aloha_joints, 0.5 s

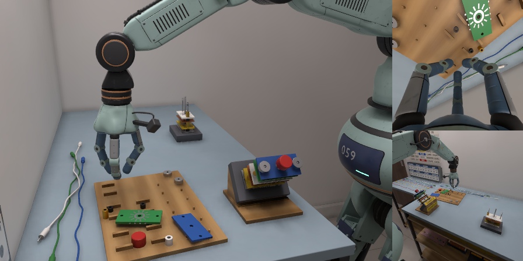R joints 4 63 53 1 57 -23, 682 -47 89, 5 0 -100, 95 32 5, 21, tips 0 -18 146, 16 9 146, -16 9 146. Torso joints 320. Base. Camera 708 654 405, -26 -91 -32, -96 28 0
[0.069, 1.098, 0.926, 0.010, 0.999, -0.395, 0.15, 0.000, -0.018, 0.146, 0.016, 0.009, 0.146, -0.016, 0.009, 0.146, 0.320, 0.000, 0.000, 0.000]

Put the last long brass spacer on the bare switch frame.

[-0.009, 1.304, 0.590, 0.004, 1.110, -0.249, 0.15, 0.000, -0.018, 0.146, 0.016, 0.009, 0.146, -0.016, 0.009, 0.146, 0.320, 0.000, 0.000, 0.000]
